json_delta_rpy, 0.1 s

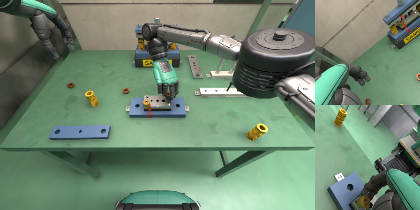R 499 -42 78, -2 1 -100, -91 -41 1, 21, tips 15 28 125, 24 64 126, 6 64 125, -10 41 66, -21 40 59. L 517 287 260, -1 0 -100, -100 0 1, 71, tips 15 -4 124, 24 -89 125, 6 -89 125, -10 -40 66, -21 -39 59. Base. Head 0 44. Camera 138 0 462, 62 0 -79, 0 -100 0

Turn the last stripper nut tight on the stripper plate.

{"right": {"position": {"x": 0.3, "y": -0.2, "z": 0.1}, "rotation": {"roll": 0.4, "pitch": -0.5, "yaw": -12.8}, "grip": 0.20, "thumb": {"thumb_x": -0.2, "thumb_y": 3.0, "thumb_z": 0.3}, "index": {"index_x": -0.2, "index_y": -4.2, "index_z": 0.2}, "middle": {"middle_x": 0.0, "middle_y": 3.2, "middle_z": 0.2}}}
